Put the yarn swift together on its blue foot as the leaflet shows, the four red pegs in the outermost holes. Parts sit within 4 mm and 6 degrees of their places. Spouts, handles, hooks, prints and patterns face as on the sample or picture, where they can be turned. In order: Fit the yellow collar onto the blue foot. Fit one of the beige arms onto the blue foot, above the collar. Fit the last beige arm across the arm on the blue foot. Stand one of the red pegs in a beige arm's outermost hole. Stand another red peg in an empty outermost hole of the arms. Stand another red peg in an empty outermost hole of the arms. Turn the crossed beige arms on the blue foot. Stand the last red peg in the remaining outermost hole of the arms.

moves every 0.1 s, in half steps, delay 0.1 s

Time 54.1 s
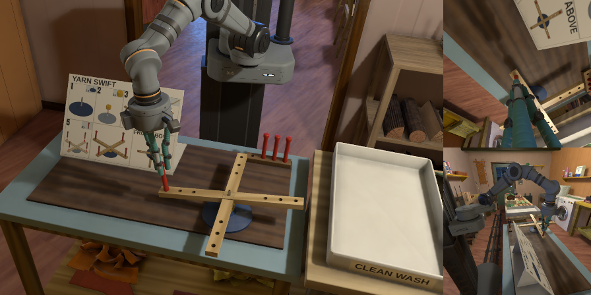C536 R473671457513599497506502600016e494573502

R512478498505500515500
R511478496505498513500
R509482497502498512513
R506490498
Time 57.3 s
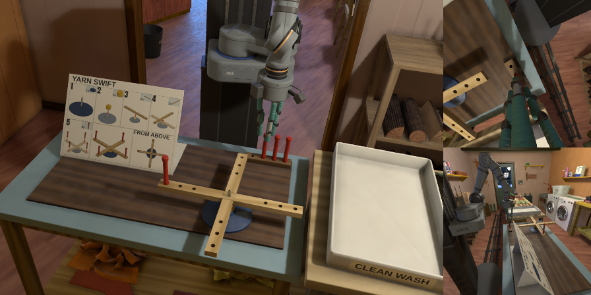C536 R546676507500600501497499600029e552552539

R499506498
hold
hold
R501498502500500500479
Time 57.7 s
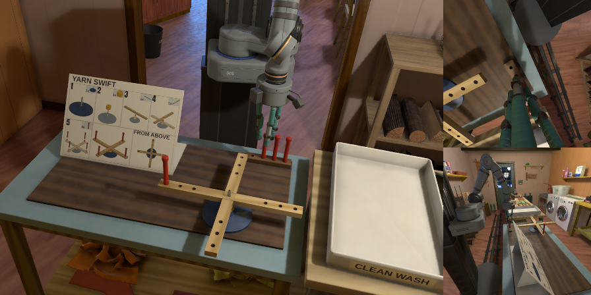C536 R546678507500600500496500600029e552553537

R500500500
hold
hold
hold
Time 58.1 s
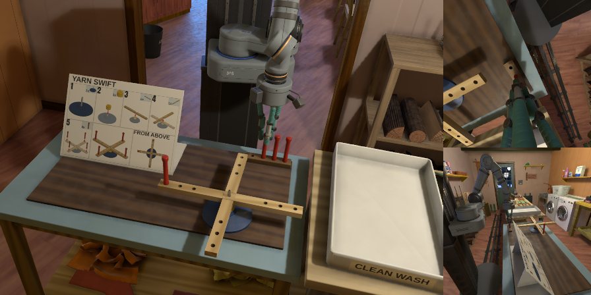C536 R546678508500600500496500600017e552553537

hold
R500496500
R500480500
R499462498
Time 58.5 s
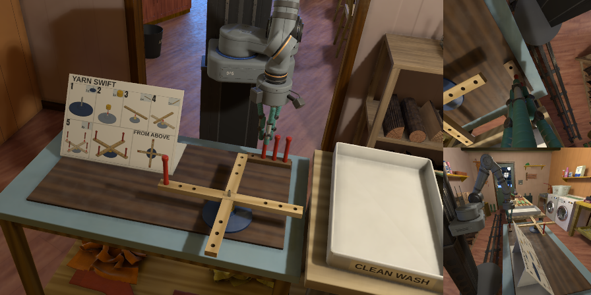C536 R546678507500600500496500600016e552553537

R490446491
R476438479
R454440459
R440446442
